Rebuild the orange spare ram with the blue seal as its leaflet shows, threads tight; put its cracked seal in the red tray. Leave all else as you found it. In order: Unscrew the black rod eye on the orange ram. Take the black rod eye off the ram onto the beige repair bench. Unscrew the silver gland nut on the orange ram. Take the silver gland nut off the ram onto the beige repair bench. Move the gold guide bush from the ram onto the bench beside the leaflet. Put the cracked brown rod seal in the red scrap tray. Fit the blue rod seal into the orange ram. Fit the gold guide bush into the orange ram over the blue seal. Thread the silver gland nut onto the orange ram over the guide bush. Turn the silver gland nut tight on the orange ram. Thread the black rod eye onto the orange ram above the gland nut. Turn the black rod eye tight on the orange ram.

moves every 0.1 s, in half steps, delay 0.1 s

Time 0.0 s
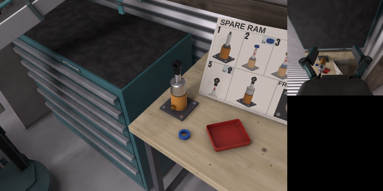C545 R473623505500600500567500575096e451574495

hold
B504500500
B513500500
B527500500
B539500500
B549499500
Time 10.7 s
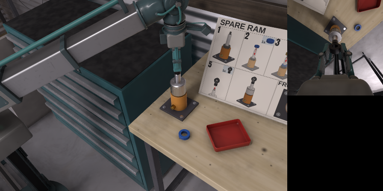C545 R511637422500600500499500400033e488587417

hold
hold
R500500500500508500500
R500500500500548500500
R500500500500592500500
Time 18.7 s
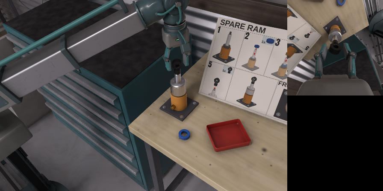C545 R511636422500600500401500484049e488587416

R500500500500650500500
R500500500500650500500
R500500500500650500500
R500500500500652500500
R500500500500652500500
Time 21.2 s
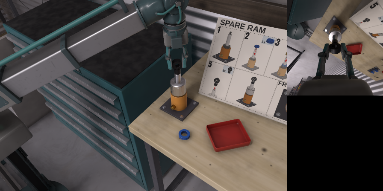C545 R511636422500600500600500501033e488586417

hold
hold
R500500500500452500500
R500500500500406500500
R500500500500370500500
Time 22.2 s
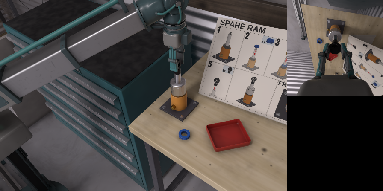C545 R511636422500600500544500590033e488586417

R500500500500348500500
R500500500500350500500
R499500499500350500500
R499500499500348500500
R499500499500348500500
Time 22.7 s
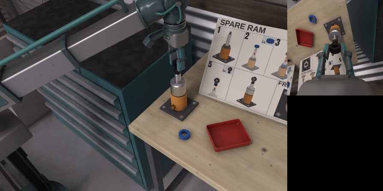C545 R511636422500600500444500583033e488586417

R499500499500348500500
R499500499500348500500
R499500499500350500500
R500500497500350500500
R501500499500350500500
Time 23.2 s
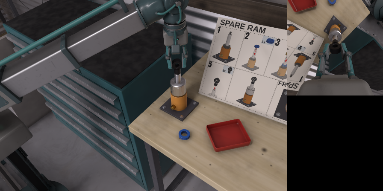C545 R511636422500600500400500493033e488586417

R501500499500348500500
R501500499500348500500
R501500499500348500500
R501500499500354500500
R501502499500384500500
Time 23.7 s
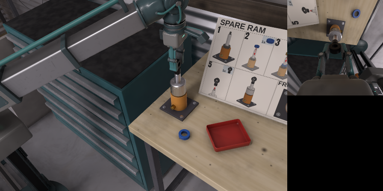C545 R511636422500600500456500410033e488586417

R501502499500418500516
R501502499500454500500
hold
hold
hold
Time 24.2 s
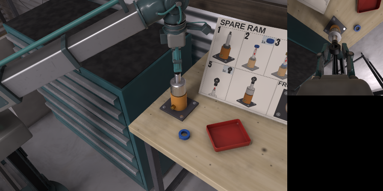C545 R511636421500600500501500400046e488586416

hold
R500500500500508500500
R500500500500546500500
R500500500500592500500
R500500500500626500500
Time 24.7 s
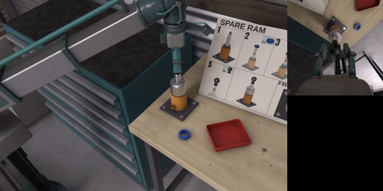C545 R511636422500600500489500401049e488586416

R500500500500642500500
R500500500500648500500
R500500500500650500500
R500500500500650500500
R500500500500650500500
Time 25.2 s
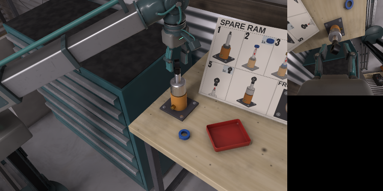C545 R511636422500600500411500454049e488586416

R500500500500650500500
R500500500500652500500
R500500500500652500500
R500500500500652500500
R500500500500650500500
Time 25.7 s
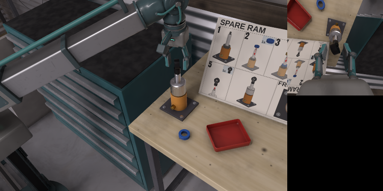C545 R511636422500600500416500554049e488586416

R500500500500650500500
R500500500500650500500
R500500500500652500500
R500500500500652500500
R500500500501652501500
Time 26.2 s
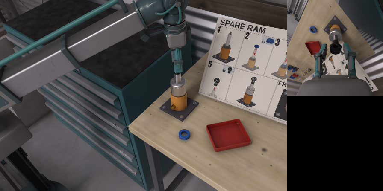C545 R511636422500600500504500600049e488586416

R500500500501650501500
R500500500500650500500
R500500500500650500500
R499500501500646500500
R500500500500618500500
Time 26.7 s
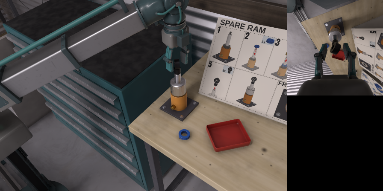C545 R511636422500600500588500547049e488586416

R500500500500582500500
R500500500500546500500
hold
hold
R500500500500502500460
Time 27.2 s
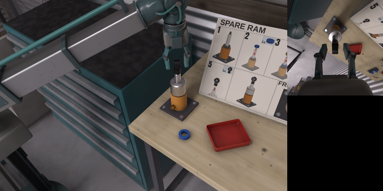C545 R511636422500600500600500502049e488586416

R501500501500500500460
R500500500500500500460
hold
R500500500500500500460
hold
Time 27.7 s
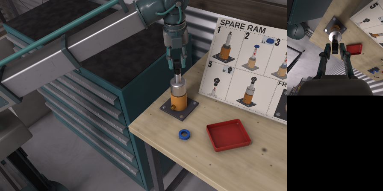C545 R511636422500600500600500501020e488586417

hold
hold
hold
hold
R500500500500454500500
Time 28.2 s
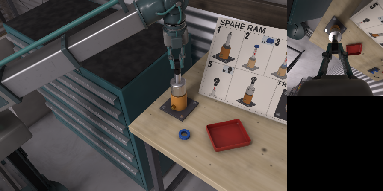C545 R511636422500600500600500501016e488586417

R500500500500406500500
R500500500500370500500
R500500500500356500500
R500500500500352500500
R500500500500350500500
